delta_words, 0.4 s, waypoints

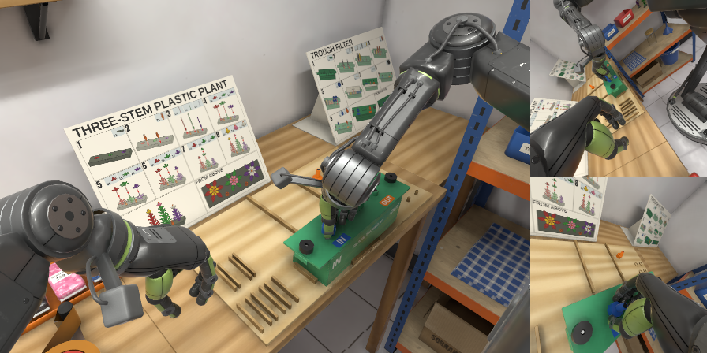R 124 500 515, 1 100 0, 16 -1 99, 26, tips 15 25 124, 22 65 126, 4 68 125, -13 61 121, -28 63 109. L -103 412 283, 1 100 0, -73 0 -68, 20, tips 15 -30 124, 24 -64 126, 6 -65 126, -10 -40 66, -21 -39 60. Base. Camera 614, 0 60 80, 100 0 0

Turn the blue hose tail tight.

R right 1 up 1 near 1 ccw 54 open 8t500497500i499506500m500504500r500510500l500510500 L right 1 down 1 away 1 tipaway 0 close 1t500500500i500501500m500500500r500500500l500500500 B500500500
